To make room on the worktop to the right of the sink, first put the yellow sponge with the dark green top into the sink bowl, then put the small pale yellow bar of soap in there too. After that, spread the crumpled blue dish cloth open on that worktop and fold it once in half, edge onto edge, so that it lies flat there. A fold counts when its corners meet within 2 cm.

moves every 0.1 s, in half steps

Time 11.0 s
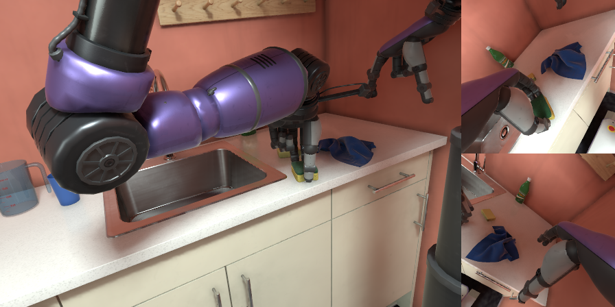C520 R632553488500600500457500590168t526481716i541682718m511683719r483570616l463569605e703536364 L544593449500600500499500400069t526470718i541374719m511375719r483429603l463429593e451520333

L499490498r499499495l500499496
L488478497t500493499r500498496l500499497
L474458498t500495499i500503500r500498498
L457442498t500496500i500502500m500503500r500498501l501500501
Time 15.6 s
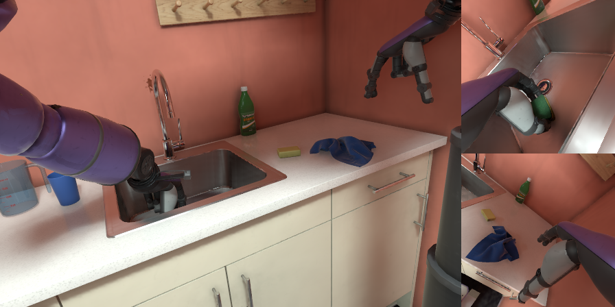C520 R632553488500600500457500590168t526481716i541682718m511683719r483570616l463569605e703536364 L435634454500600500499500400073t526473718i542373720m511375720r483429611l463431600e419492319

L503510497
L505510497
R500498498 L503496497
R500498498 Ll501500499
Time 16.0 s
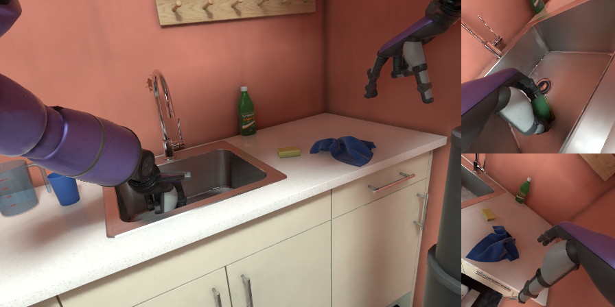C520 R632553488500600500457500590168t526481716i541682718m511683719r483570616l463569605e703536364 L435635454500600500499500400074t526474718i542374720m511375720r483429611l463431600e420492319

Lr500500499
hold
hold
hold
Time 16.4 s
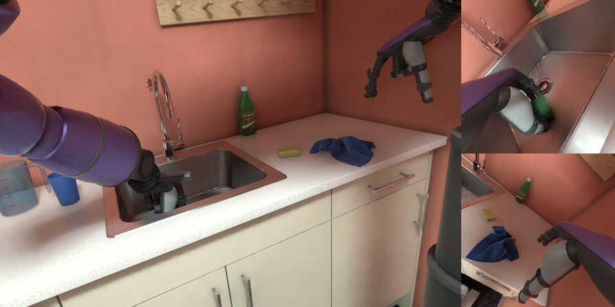C520 R632553488500600500457500590168t526481716i541682718m511683719r483570616l463569605e703536364 L435635454500600500499500400073t526474718i542374720m511375720r483429610l463431600e420492319

L505498495
hold
hold
L503498497
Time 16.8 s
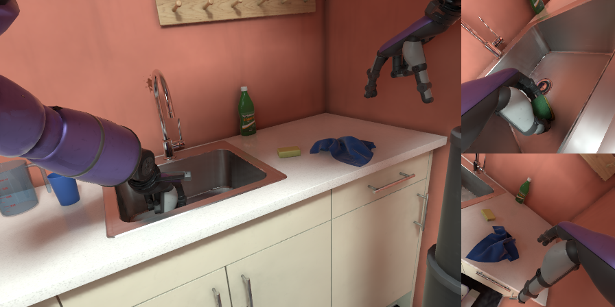C520 R632553488500600500457500590168t526481716i541682718m511683719r483570616l463569605e703536365 L435635454500600500499500400073t526474718i542374720m511375720r483429610l463431600e420492319

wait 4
L503498497
hold
hold
hold
Lt501495500i499500500m500500499
Lt501501500i500492500m500491500r500500503l500500502
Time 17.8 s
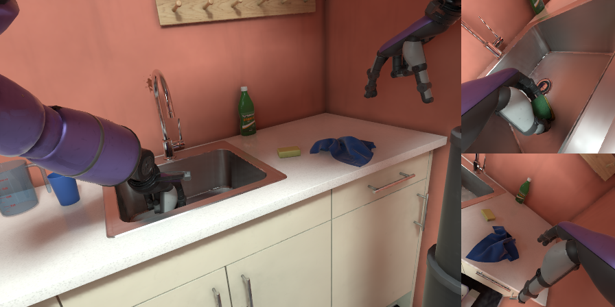C520 R632553488500600500457500590168t526481716i541682718m511683719r483570616l463569605e703536364 L435635454500600500499500400074t526474718i542373720m511374720r483429610l463431600e420492319

Lt501507500i500483500m500482500r500500504l500500503
Lt500509500i500483500m500482500
Lt500508499i500486499m500486499r500500503l500500503
Lt500504499i500494499m500494499
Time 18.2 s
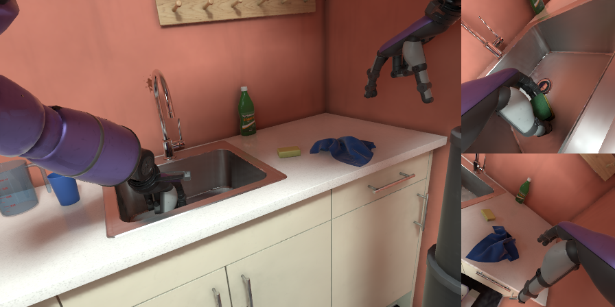C520 R632553488500600500457500590168t526481716i541682718m511683719r483570616l463569605e703536364 L435635454500600500499500400103t526482718i542354720m511353719r483429614l463431603e420492319

Li500499500m500499500
hold
hold
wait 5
L503488497
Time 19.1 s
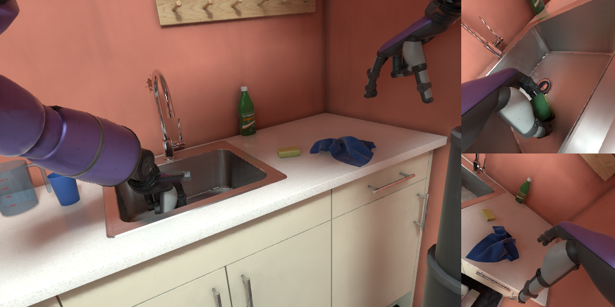C520 R632553488500600500457500590168t526481716i541682718m511683719r483570616l463569605e703536364 L435635454500600500499500400105t526484717i542353720m511352719r483429615l462431604e420492319

L503472497
L503448497
L510424494
L516404494
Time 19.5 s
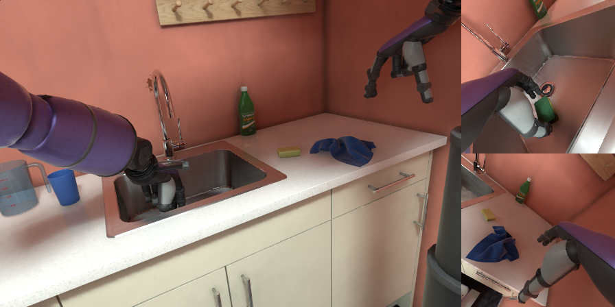C520 R632553488500600500457500590168t526481716i541682718m511683719r483570616l463569605e703536365 L435625454499600501500501400105t526484717i542353720m511352719r483429615l462431604e417488314

L527396490
L534394488
L539394485e471454508
L541396485
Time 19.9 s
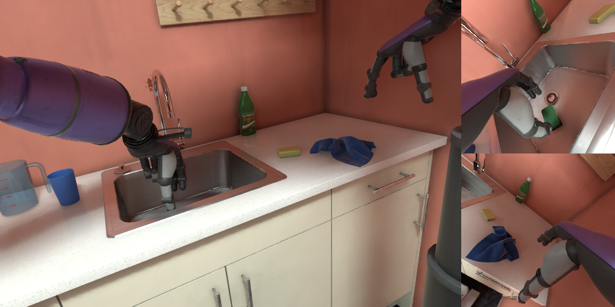C520 R632553488500600500457500590168t526481716i541682718m511683719r483570616l463569605e703536365 L440602452499600502500502400105t526484717i542353720m511352719r483429615l462431604e411479307

L546398488495502497500
L559406496
L570414507
L586432519497500497500
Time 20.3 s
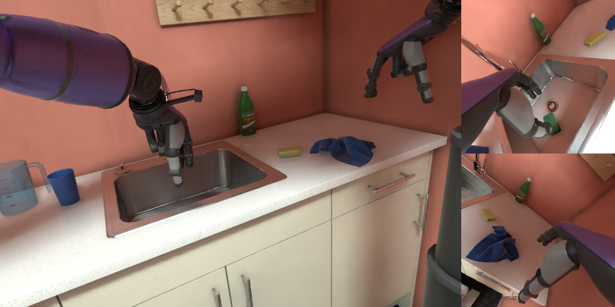C520 R632553488500600500457500590168t526481716i541682718m511683719r483570616l463569605e703536365 L451582452499600501500501400105t526484717i542353720m511352719r483429615l462431604e408473306

L595452531
L601472541e525552591
L604486548e534560599
L605492550498500500500e544564601
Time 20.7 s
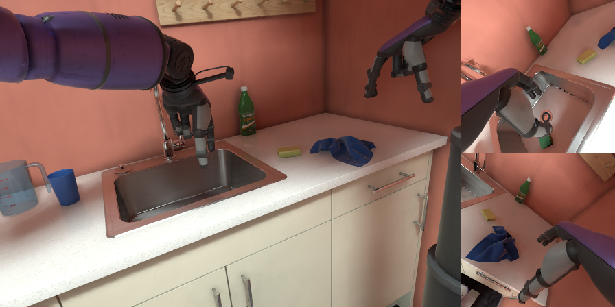C520 R632553488500600500457500590168t526481716i541682718m511683719r483570616l463569605e703536364 L471574460500600500501500400105t526484717i542353720m511352719r483429615l462431604e412482318

L606496548e548564598
L606494548e553560595
L604498546e558556592
L603496550502500499500e560550593
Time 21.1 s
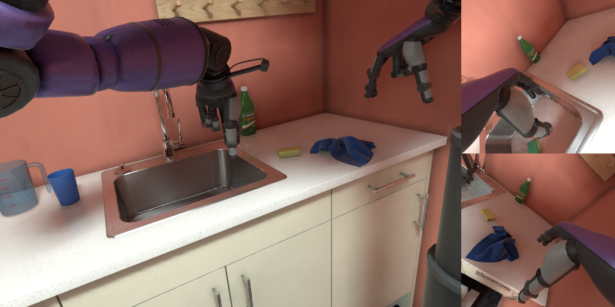C520 R632553488500600500457500590168t526481716i541682718m511683719r483570616l463569605e703536364 L493574470500600499502499400105t526484717i542353720m511352719r483429615l462431604e423494335

L601496549e564546592
L602496547502500500500e567542590
L602494547e572538587
L602498547502498499500e574534586
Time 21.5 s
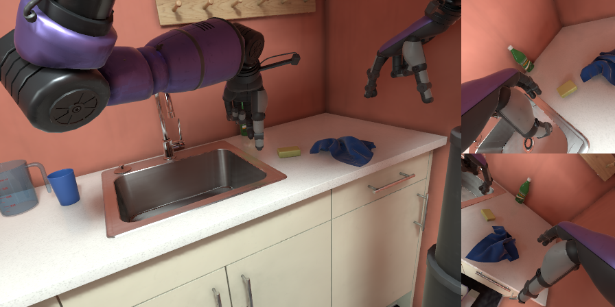C520 R632553488500600500457500590168t526481716i541682718m511683719r483570616l463569605e703536364 L515574481500600498503498400105t526484717i542353720m511352719r483429615l462431604e437504353

L602504547e577530582
L596516544e577528572
L587528540e574524559
L571534530e561520544
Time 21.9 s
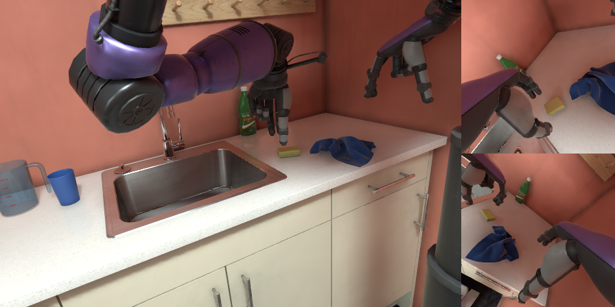C520 R632553488500600500457500591168t526481716i541682718m511683719r483570616l463569605e703536364 L535577492500600497504497400105t526484717i542353720m511352719r483429615l462431604e453510368

L549532520506500499500e543514527
L524522510e524510512
L508510500
hold
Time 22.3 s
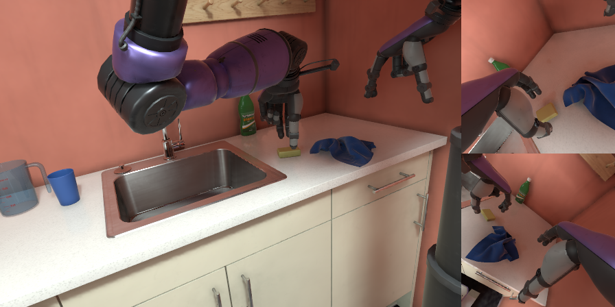C520 R632553488500600500457500590168t526481716i541682718m511683719r483570616l463569605e703536364 L542582495499600499504499400105t526484717i542353720m511352719r483429615l462431604e459512371

hold
hold
hold
hold
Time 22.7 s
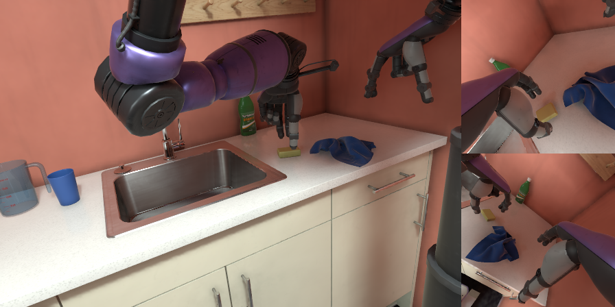C520 R632553488500600500457500590168t526481716i541682718m511683719r483570616l463569605e703536365 L542582495500600500504500400105t526484717i542353720m511352719r483429615l462431604e459513370

L499500498
L498500500
hold
L500498498
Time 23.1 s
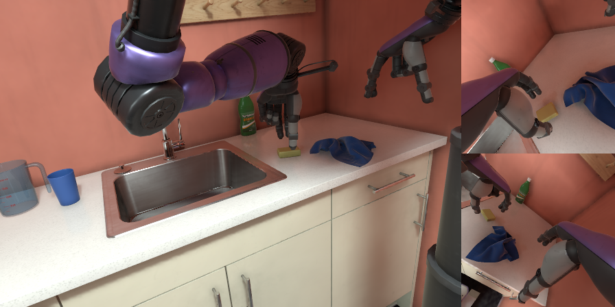C520 R632553488500600500457500590168t526481716i541682718m511683719r483570616l463569605e703536365 L541582495500600500504500400105t526484717i542353720m511352719r483429615l462431604e459513370

hold
L501500496t500494501i500503500m500504500
L499508494500502500500t500487501i500511500m500512500
L496520491500504502500t500488500i500511500m500512500
L496532493500504502500t500500499i500500499m500501500
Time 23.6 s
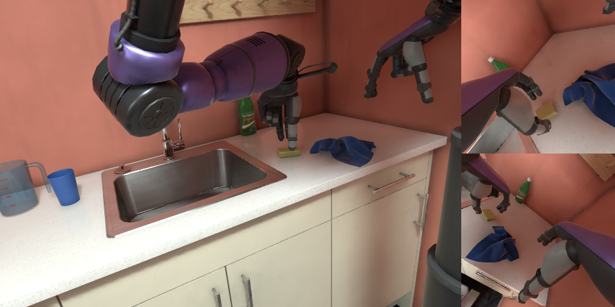C520 R632553488500600500457500590168t526481716i541682718m511683719r483570616l463569605e703536365 L541584495500600500502500400084t527473718i542362720m511363719r483429615l462431604e458513369

L498540493t500497499i500501499m500501499r500500498l501500498
L499536496t500503500i500501500m500501500r500501500l501500500
L501526496502500499500t500497500i500505500m500505499r500500499l501500499
L501512496t500495500i500504500m500504500r499500496l500499497
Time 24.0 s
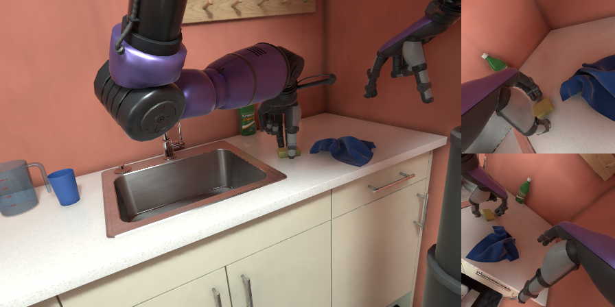C520 R632553488500600500457500590168t526481716i541682718m511683719r483570616l463569605e703536365 L540592494500600499501499400084t526473717i541363719m511364719r483430615l463431604e459514367

Lt500497500i500503500m500502500r499500501l500500501
Lt500498500i500501500r500500501l500501501
Lt500501500r500500503l501501503
hold
